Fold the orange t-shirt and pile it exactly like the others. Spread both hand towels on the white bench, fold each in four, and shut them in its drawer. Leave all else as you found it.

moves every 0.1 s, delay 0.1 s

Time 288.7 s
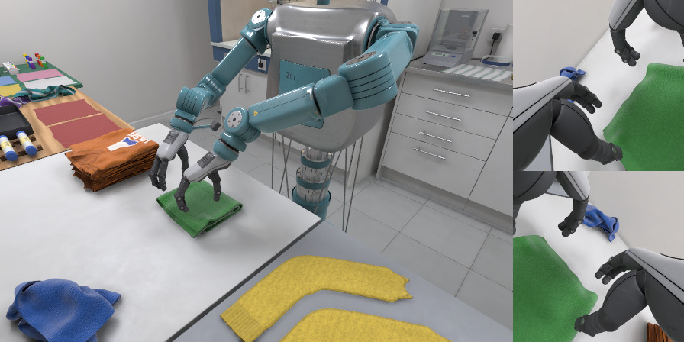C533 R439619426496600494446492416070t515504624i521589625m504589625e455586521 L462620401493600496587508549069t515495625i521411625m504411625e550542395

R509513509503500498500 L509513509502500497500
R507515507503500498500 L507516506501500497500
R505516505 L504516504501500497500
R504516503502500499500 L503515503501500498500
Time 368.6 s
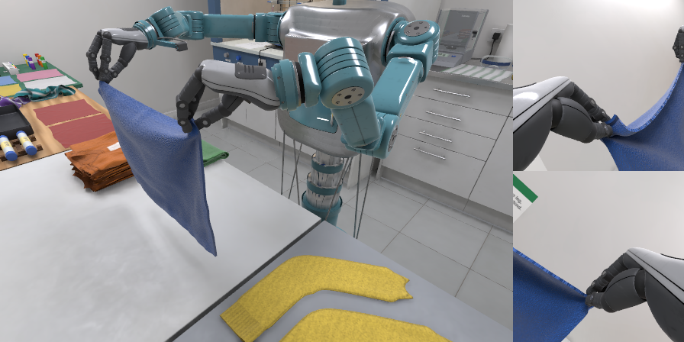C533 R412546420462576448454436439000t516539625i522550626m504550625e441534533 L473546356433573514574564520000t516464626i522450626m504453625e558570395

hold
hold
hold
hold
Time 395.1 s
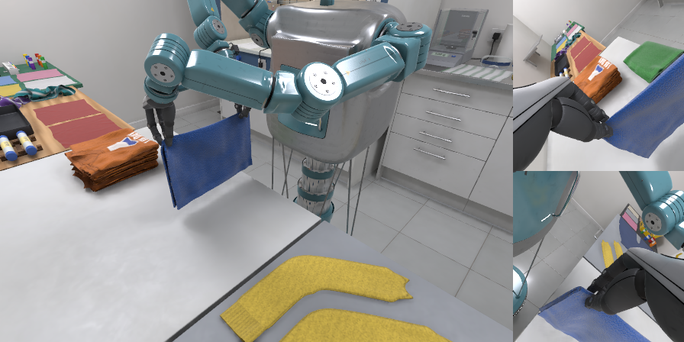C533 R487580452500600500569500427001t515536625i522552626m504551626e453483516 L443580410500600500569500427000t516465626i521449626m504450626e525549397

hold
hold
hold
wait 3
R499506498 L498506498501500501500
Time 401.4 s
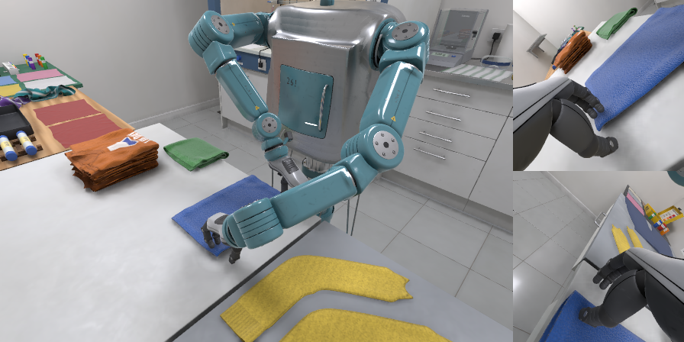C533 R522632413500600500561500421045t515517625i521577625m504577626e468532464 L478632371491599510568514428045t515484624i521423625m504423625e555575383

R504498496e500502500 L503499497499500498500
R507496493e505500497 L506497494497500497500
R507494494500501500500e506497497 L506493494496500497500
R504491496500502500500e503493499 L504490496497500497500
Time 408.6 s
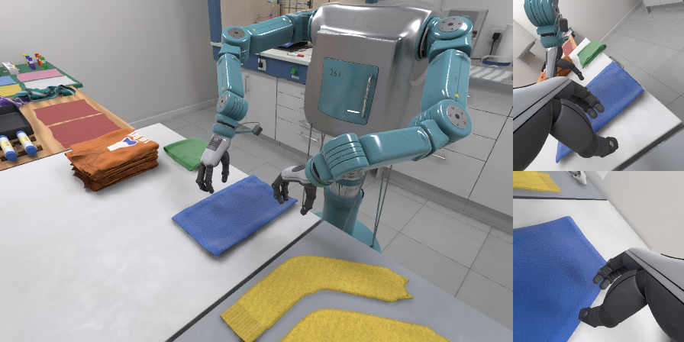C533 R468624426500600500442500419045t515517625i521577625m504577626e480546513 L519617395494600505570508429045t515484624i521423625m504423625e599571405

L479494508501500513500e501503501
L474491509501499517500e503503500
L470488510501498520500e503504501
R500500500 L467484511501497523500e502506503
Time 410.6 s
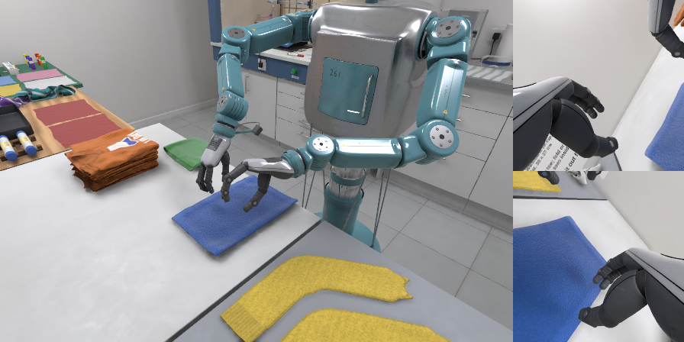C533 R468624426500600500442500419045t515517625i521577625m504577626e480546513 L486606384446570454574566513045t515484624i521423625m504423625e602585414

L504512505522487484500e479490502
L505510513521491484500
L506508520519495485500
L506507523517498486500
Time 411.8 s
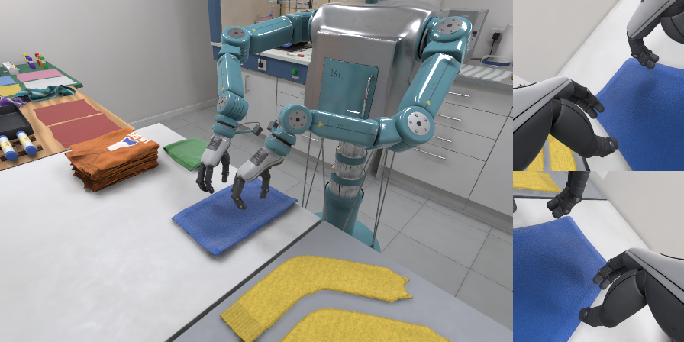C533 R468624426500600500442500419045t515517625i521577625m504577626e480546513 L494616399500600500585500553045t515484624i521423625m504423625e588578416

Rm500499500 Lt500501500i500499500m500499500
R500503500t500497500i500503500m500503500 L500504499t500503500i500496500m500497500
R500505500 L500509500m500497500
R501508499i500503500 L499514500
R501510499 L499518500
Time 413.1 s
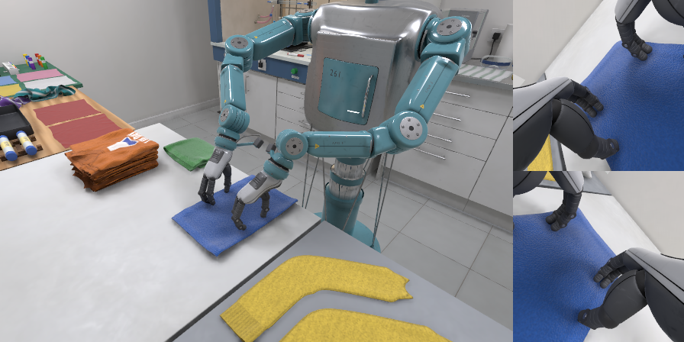C533 R469633426500600500442500419051t515514625i521580625m504580626e483553511 L494633399501600500584500554052t515486624i521420625m504420625e587582421

Rt500499500 L500501500
Li500500501
Rm501501500 Lt500500501
Rt500505500i500495500m500495500 Lt500494500i500505500m500504500
Lt500495500
Rt500505500m500495500 Lt500495500i500505500m500505501
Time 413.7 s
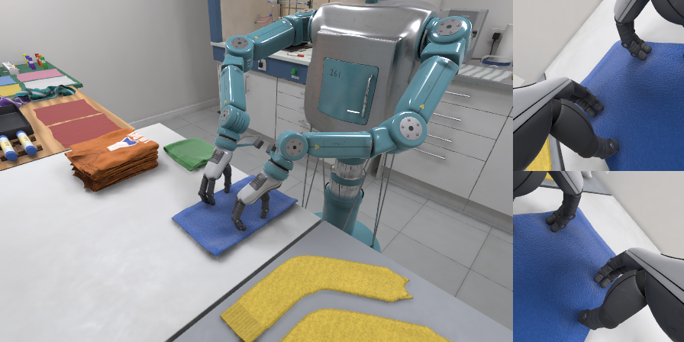C533 R469633426500600500442500419051t515514625i521579625m504579625e483553511 L494633399500600500584500554050t515486625i521420626m504421625e587583421

Rt500505500i500495500m500495500 Lt500496500i500505500m500504500
Rm500495500 Lt500496500i500505500m500505500
Rt500505500i500496500m500495500 Lt500496500i500506500m500505500
Rt500505500i500495500m500495500 Lt500496500i500506500m500505500
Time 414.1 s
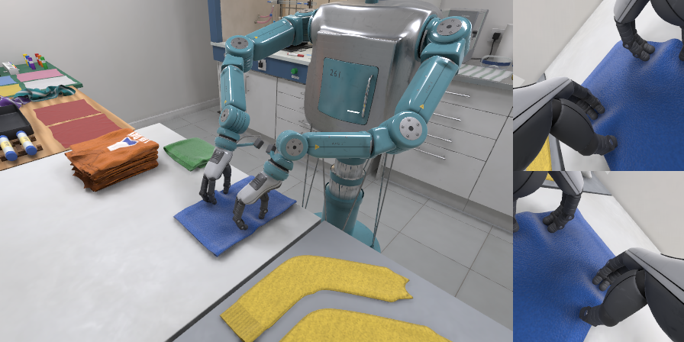C533 R469633425500600500442500419041t515518625i521574625m504574625e483553511 L494633399500600500584500554041t515481624i521426626m504426625e587583421

Rt500505500m500495500 Lt500496500i500506500m500505500
Rt500506500i500495500m500495500 Lt500495500i500506500m500505500
Rt500506500i500495500m500495500 Lt500495500i500506500m500505500
Rt500506500i500495500m500495500 Lt500495500i499507500m500505500
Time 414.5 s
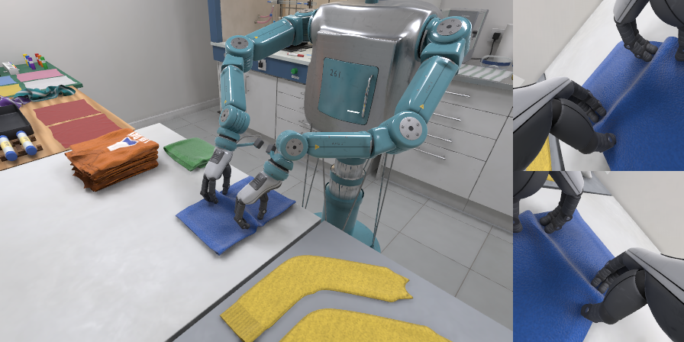C533 R469633425500600500442500419030t515524625i521569625m504568625e483553511 L494633399500600500584500553030t515477625i522432626m504432625e587583421

Rt500506500i500495500m500495500 Lt500495500i499507500m500505500
Rt500506500i500495500m500494500 Lt500494500i500507500m500505500
Rt500507500i500495500m500494500 Lt500494500i500508499m500505500
Rt500507499i500494500m500494500 Lt500494500i500508499m500505500
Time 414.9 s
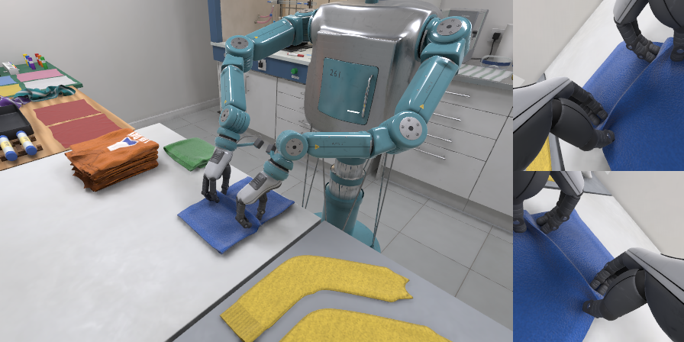C533 R469633425500600499442500419019t515529625i521563626m504562626e483553511 L494633399500600500585500553018t515472625i521439626m504438625e587583421

Rt500508499i500494500m500494499 Lt500493499i500508499m500505500
Rt500508499i500493499m500493499 Lt500493499i500507499m500506499
Ri500493499m500493499 Lt500492499i499508498m500506499
Rt500502499i500492499m500495499 Lt500498499i499504499m500506499
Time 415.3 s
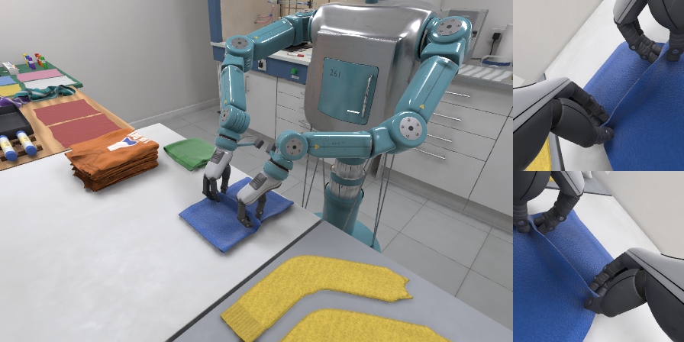C533 R469633425500600499442500419010t515534625i522559626m504558626e483553511 L494633399500600500584500553009t515468625i522445626m504443626e587582421

Rt500506498i499496499m500497498 Li499503499m500506500
Rt500511497i499494498m500495498 Lm500506499
Rt500516496i499493497m500494498 Lm500507499
Rt500516495i499491496m500494497 Lt500494499i500504499m500502499
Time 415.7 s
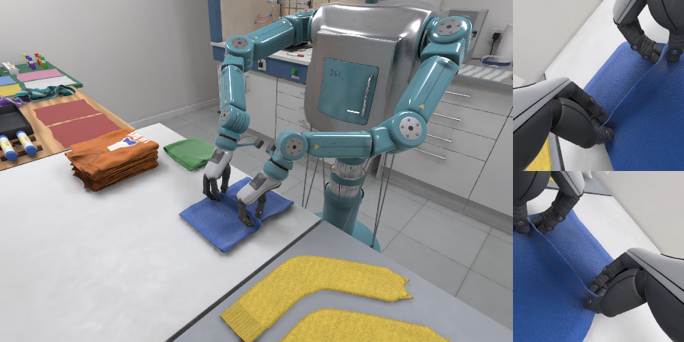C533 R469633425500600499442500419008t516534625i521556626m504556626e483553511 L494633399500600500584500553007t516469625i521446626m504447626e587582421

Lt500490498i500507498m501503498
Ri499491497 Lt500486496i499509497m501504497
Lt500485496i499510496
hold
hold
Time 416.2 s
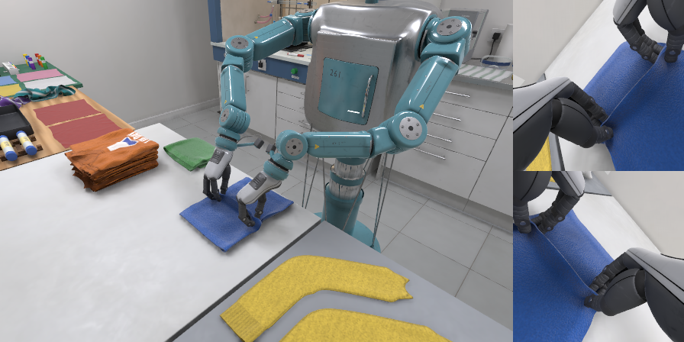C533 R470633425500600499442500419005t516536625i521556626m503555626e483553511 L494633399500600500584500554004t516467625i522447626m504448626e587582421

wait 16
R498498501e499495499 L500498499
R498493501 L500493499
R498489501 L500488499
R499485502 L500484499
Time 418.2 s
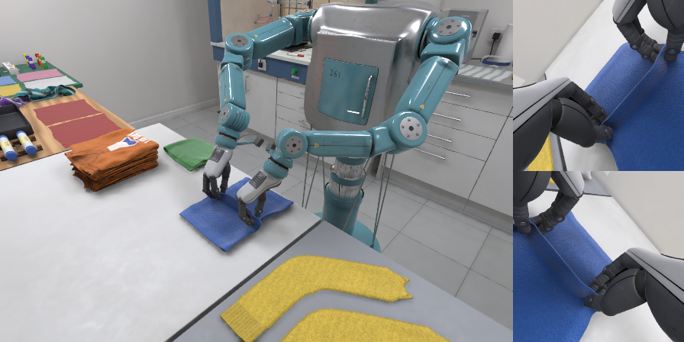C533 R469631425500600500442500419005t516536625i521556626m503555626e483551511 L494631399501600500584499554004t516467625i522448626m504448626e587582421

R499481501 L501481499
R499479501 L501479499
R499479501 L501479499
R498478500 L500479499
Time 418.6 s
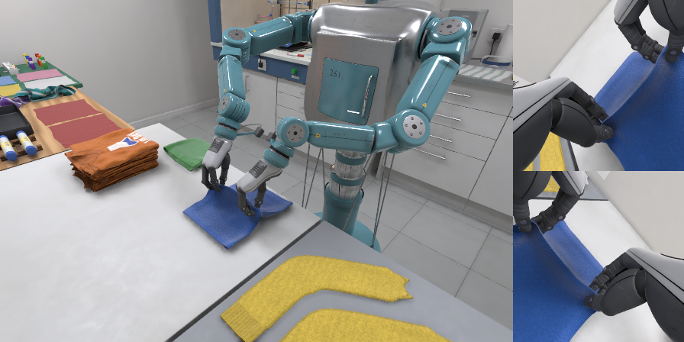C533 R470624425500600500442500419005t516536625i521556626m503555626e481547513 L494623399500600500584500554004t516467625i522448626m504448626e587581419

R498480500 L500480499e499491493
R499483501 L500483499e500491494
R499486501 L501486500
R499489501 L501489500
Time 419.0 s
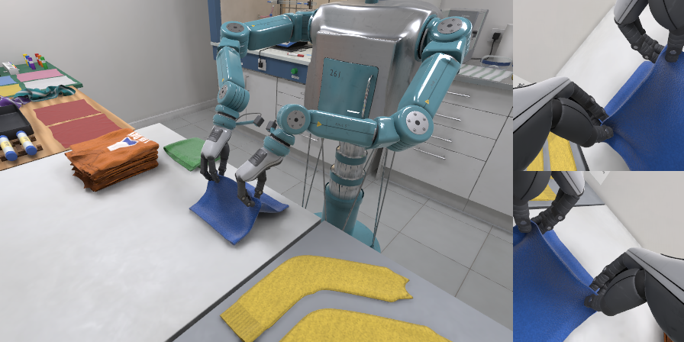C533 R469616425500600500442500419005t516536625i521556626m503555626e479543514 L494616399500600500584500554004t516467625i522448626m504448626e587578416

R499494501 L500494499
hold
hold
hold
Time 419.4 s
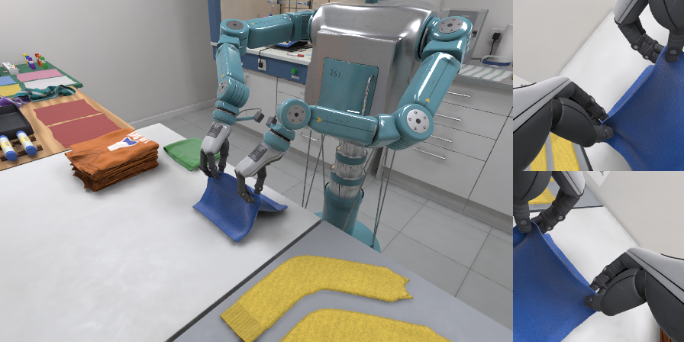C533 R469614425500600500442500419005t516536625i521556626m503555626e479541515 L494614399500600500584500554004t516467625i522448626m504448626e587576416

hold
R499495501e500492499 L501495500
R499490501e499490501 L501490500
R500484501 L502484500
R500481502 L502481500
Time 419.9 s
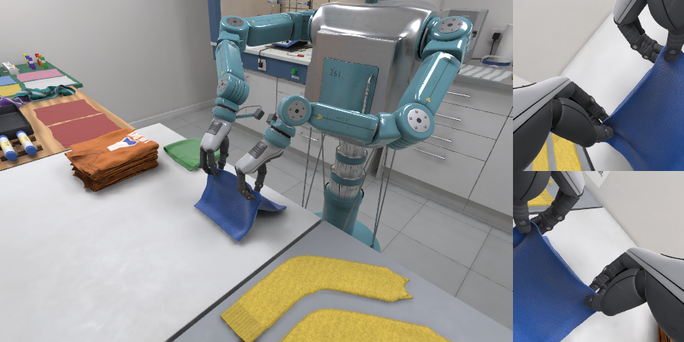C533 R470611426500600500442500419005t516536625i521556626m503555626e479539514 L494611400500600500584500554004t516467625i522448626m504448626e587576416

R500477502 L501477500
R501476502 L501476501
R501477501 L502477501
R500479501 L502479500
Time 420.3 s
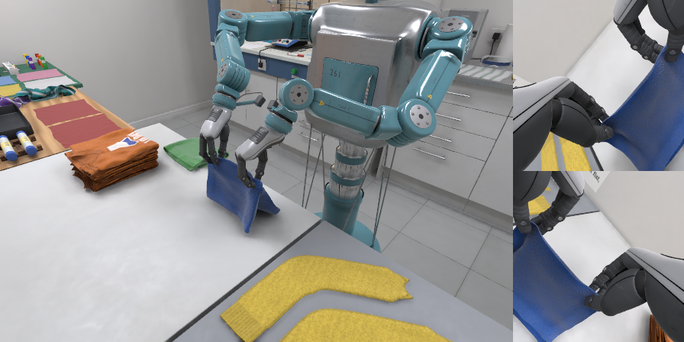C533 R470602426500600500442500419005t516536625i521556626m503555626e478534516 L495602400500600500584500554004t516467625i522448626m504448626e586573414

R500483501 L501483500
R500487501 L501487500
R500492501 L501493500
hold
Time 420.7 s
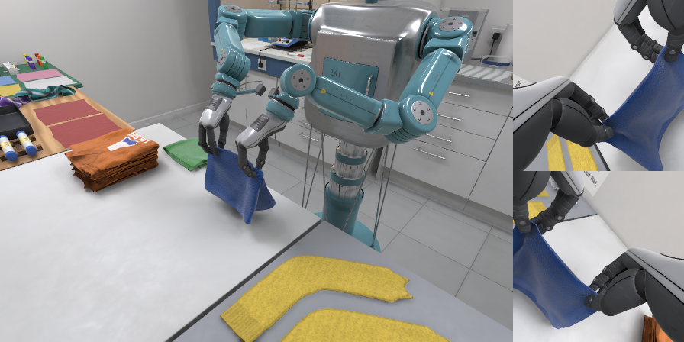C533 R470595426500600500442500419005t516536625i521556626m503555626e477531517 L495595400500600500584500554004t516467625i522448626m504448626e585570413

hold
hold
hold
hold
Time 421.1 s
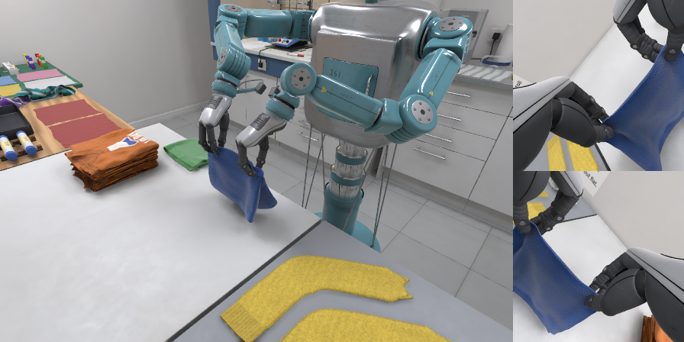C533 R471595426500600500442500419005t516536625i521556626m503555626e477530518 L495595400500600500584500554004t516467625i522448626m504448626e585570413

hold
hold
L500500500
hold
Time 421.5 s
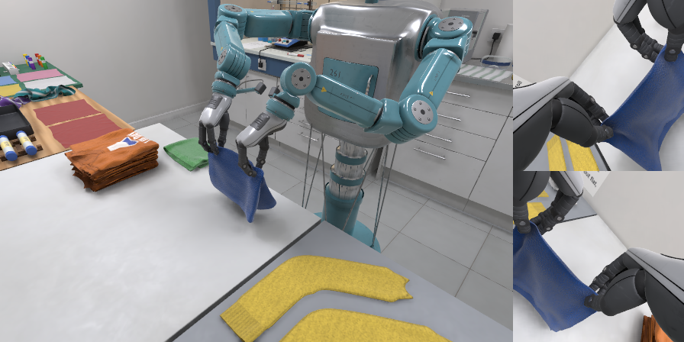C533 R471595426500600500442500419005t516536625i521556626m503555626e477530518 L495595400500600500584500554004t516467625i522448626m504448626e585570413

hold
hold
hold
R499501500498500502500 L500501499498500503500
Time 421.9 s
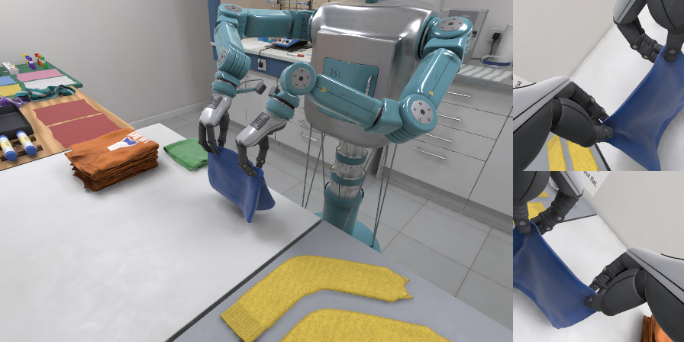C533 R471595426500600500442500419005t516536625i521556626m503555626e477530518 L495595400500600500584500554004t516467625i522448626m504448626e585570413

R499502501495500504500e498496504 L500501499497500505500
R499502501493500505500 L501502499496500507500
R499501501493500505500 L501501499495500508500
R499501501492500506500 L501502500494501508500
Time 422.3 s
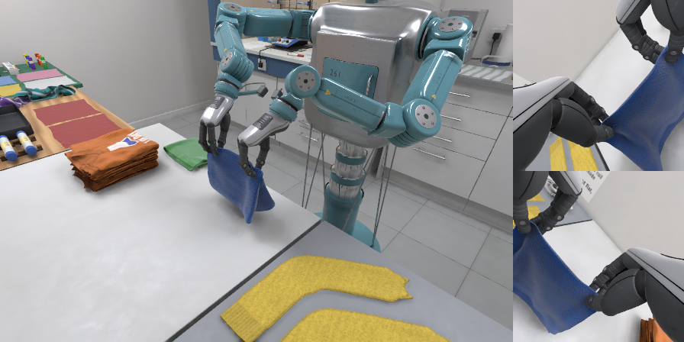C533 R470595426495600492442491419005t517536625i521557626m503555626e476529519 L495595400493600496584509554004t516466625i522447626m504448626e587572412

R499502501491500507500 L501502500494501509500
R499503501490500507500 L501503499493500511500
R499503501489500508500 L501502498492500512500
R498502501488501509500 L500502499492500512500m500506497
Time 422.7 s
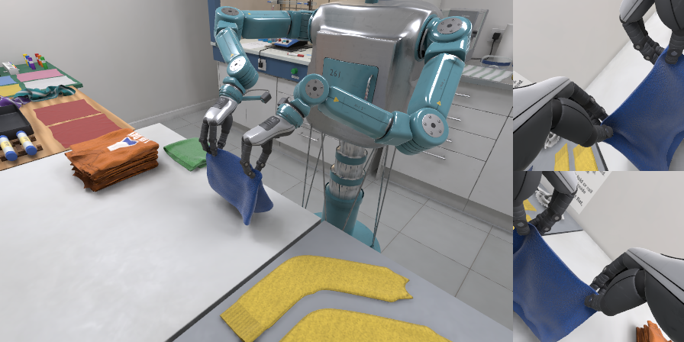C533 R470596426485597480444475421004t517537625i521557626m503555626e475532523 L495596400479597486582525552003t516466625i522447626m504448626e593578412

R499503501487501509500 L500503499492500513500
R499503501487500509500 L501504499492500513500e518514503
R499503501487500509500 L501504499491500513500
R498503501488500509500 L501503499491500513500
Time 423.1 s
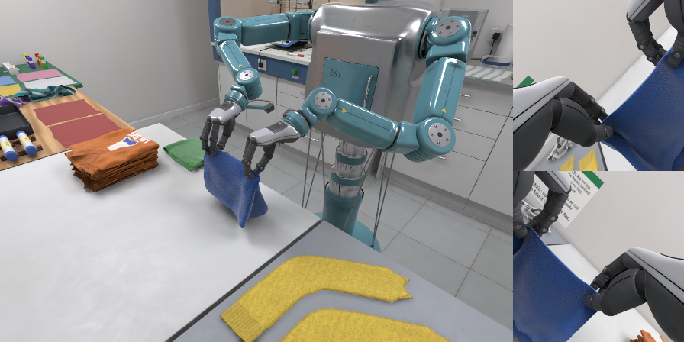C533 R469596425473589463448454428004t517537624i521557627m503556626e473540526 L494596399462589476576545548003t516466625i522447626m504448626e600584413

R498503501488500508500e500518506 L501503499492500512500
R499503501489500508500 L501502499493500511500
R499503501490500507500 L501503499494500511500
R498503501491500506500 L500503499494500510500
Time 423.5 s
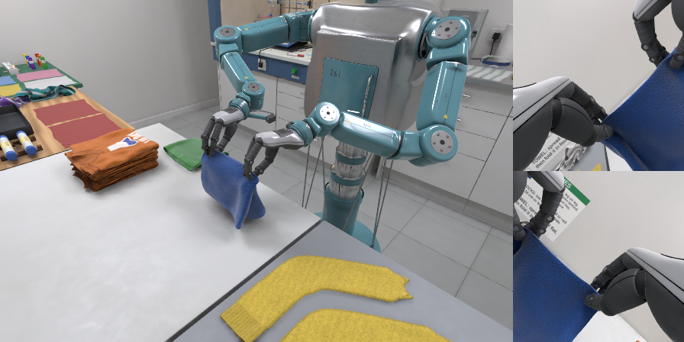C533 R468597425464578450455438436004t517538624i521557627m503556626e473547529 L494597398448579467567562542003t516465625i522447626m504448626e606590417

R498502501491501506500 L500503499494500508500
R498502501492501506500 L500502499495500507500
R499502500494500505500 L501502499496500507500
R499502500496500503500 L501502499497500504500
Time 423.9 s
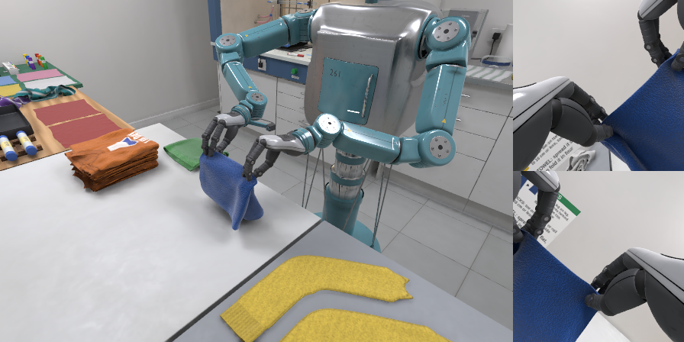C533 R468597425458569441460428444004t517538624i521557627m503556626e474554530 L493597398439570462559572537002t516465625i522447626m504448626e609594421

hold
hold
hold
hold
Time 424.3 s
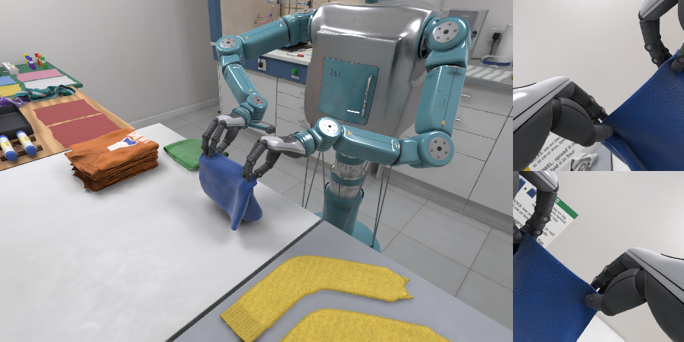C533 R468598424457567440461426446004t517538624i521557627m503556626e474556530 L493598398438567460557574536002t516465625i522447626m504448626e609596423

hold
hold
hold
hold
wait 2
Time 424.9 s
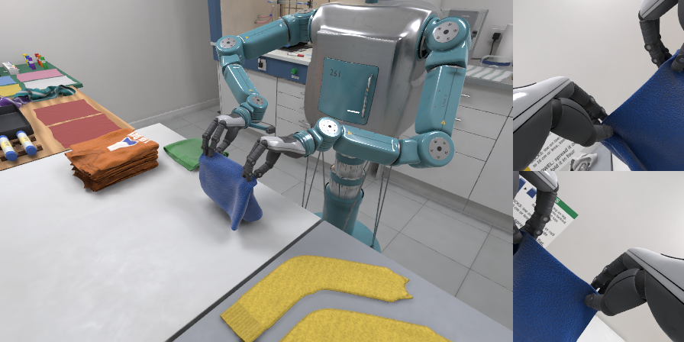C533 R468598424457567439461426446004t517538624i521557627m503556626e474556530 L493598398438567460557574536002t516465625i522447626m504448626e609596423

hold
R500504502 L501504500
R501508502e501501499 L502508501
R501511503 L503511501
R502510503 L503511502
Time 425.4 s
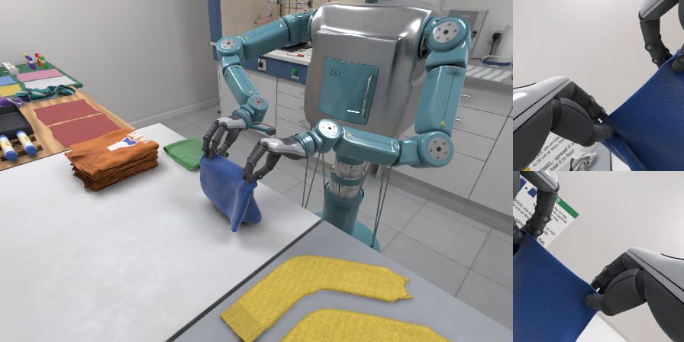C533 R468600425457567440461426446004t517538624i521557627m503556626e475556530 L493600398438567460557574536002t516465625i522447626m504448626e610596424

R503511504 L504511503
R503511505 L505511504e506504503
R505510507 L507510506
R507509509 L508509507
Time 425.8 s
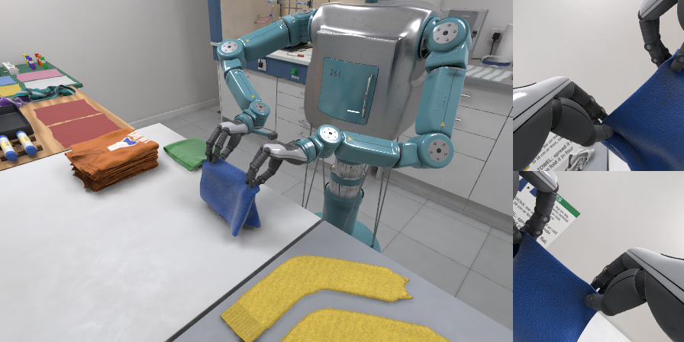C533 R470604426457567439461425446004t517538624i521557627m503556626e475558530 L495604400438567460557574536002t516465625i522447626m504448626e611598426

R509508511 L511508509
R511508512 L513508511
R512508512e500503504 L513508511
R512508512 L513508511
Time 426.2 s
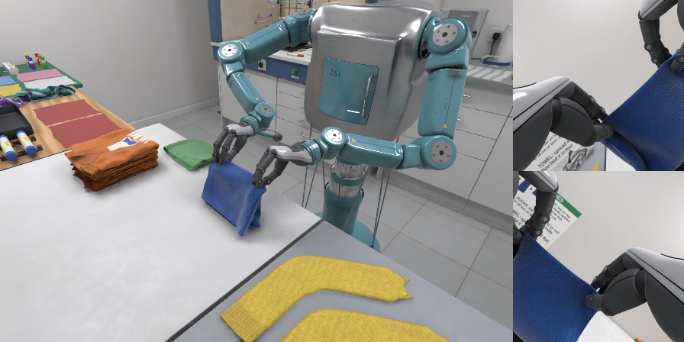C533 R474607430457567439461426446004t517538624i521557627m503556626e476561532 L499607404438567460557574536002t516465625i522447626m504448626e616601428

R511507511 L512508511
R510508511501500499500 L511508510
R509508511 L510507509
R508507510 L509506508501500499500
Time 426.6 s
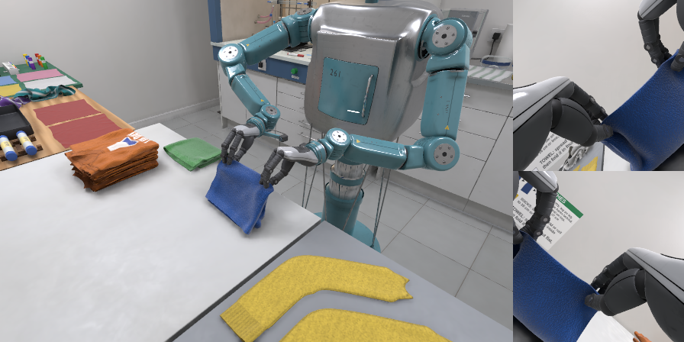C533 R479610435457567440461426445004t517538624i521557627m503556626e476563533 L504610408438567460557574536002t516465625i522447626m504448626e620603432

R507506508 L509506507
R506505507 L508506506e508501501
R506505507501500500500 L507505506
R505505506e500500500 L506504505
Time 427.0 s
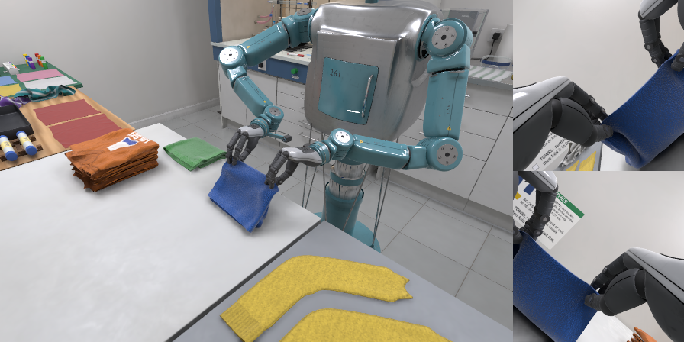C533 R482612438457568440461426445004t517538624i521557627m503556626e476565535 L507612411438568461558573536002t516465625i522447626m504449626e624604433

R503503504 L504503503
hold
hold
hold
R501503503 L503503502
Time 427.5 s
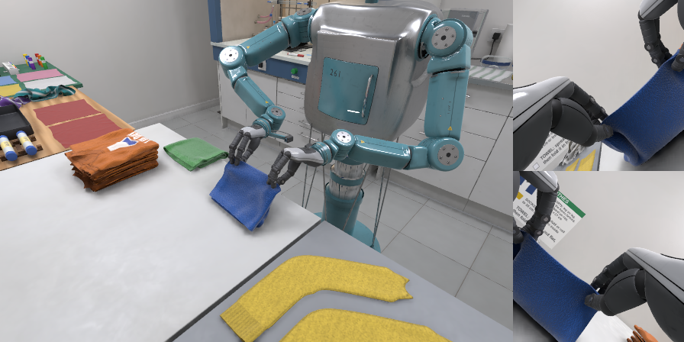C533 R483613439458568440461427445004t517538624i521557627m503556626e476565535 L508613412438568461558573536002t516465625i522447626m504449626e625605434

R504505506 L506505504500500499500
R506507507 L507507506
R507507508 L508507507
R508509509501500499500 L509508508
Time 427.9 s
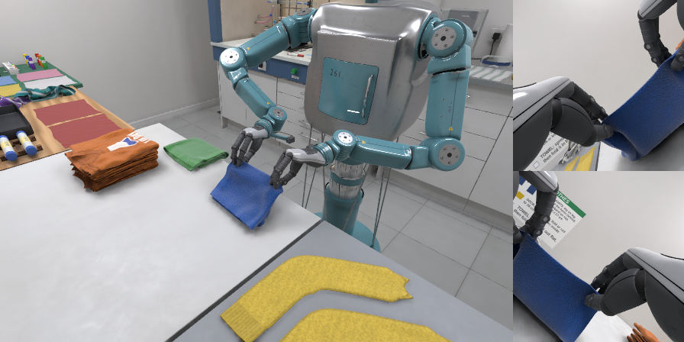C533 R485615441457568440461427445004t517538624i521557627m503556626e477566535 L510615414439569461558573536002t516465625i522447626m504449626e627605435

R509510510 L510510509501500499500
R510511510 L511511509
R510512511e503507501 L512512510
R511513512 L512513511
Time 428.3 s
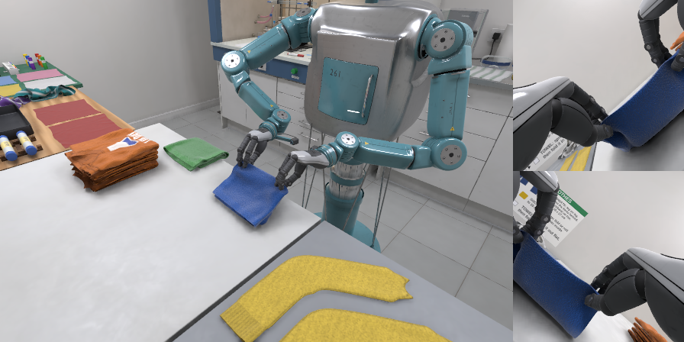C533 R489619445458569441460428444004t517538624i521557627m503556626e478570537 L515619418439569461559572537002t516465625i522447626m504449626e631606439

R512514512501500500500 L512514511
R511515512 L512515511
R511514511 L512515511e511501508
R510514511 L511513510e510501507
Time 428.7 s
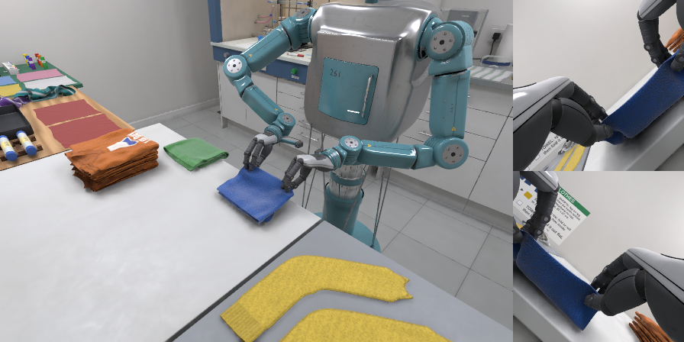C533 R494625449458569441460428443004t517538624i521557627m503556626e480573537 L519625423439569461559572537002t516465625i522447626m504449626e636608444

R509513510499501500500 L510512508
R508511509 L509511507500500501500
R507509508499500501500 L508510506499500502500
R506508507499500502500 L507510506
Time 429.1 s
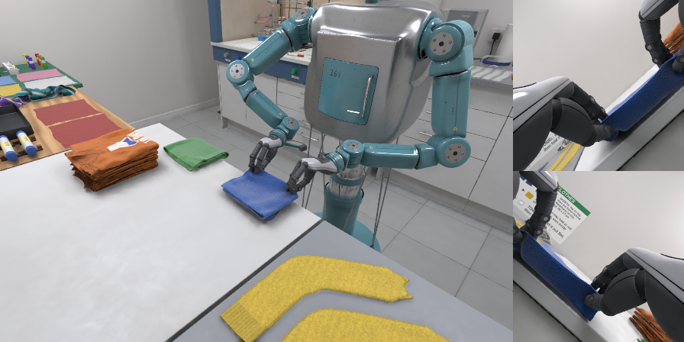C533 R498629453458569441460427444004t517538624i521557627m503556626e482578538 L523629426439569461558573537002t516465625i522447626m504449626e639608447

R505508506498500501500e504505498 L506508505499500501500
L504505503
R500502501
R499501501
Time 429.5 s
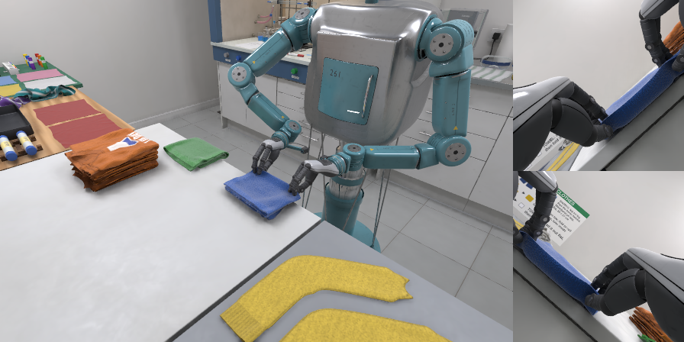C533 R500631454457567439461426446004t517538624i521557627m503556626e483580538 L525631428437567460557574536002t516465625i522447626m504449626e641608449

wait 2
R499501501t499509497i500494497m501497498 L501502500500500500500t500492498i499506498m500501499
R499502501500500501500t499494500i500507499m501510500 Lt499505500i500491501m500487501
Rt498477501i500520500m500521500 Lt499521501i500475501m500473501
Rt498471500i500523499m500525499 L500502500500500500500t499526500i499471500m500471500
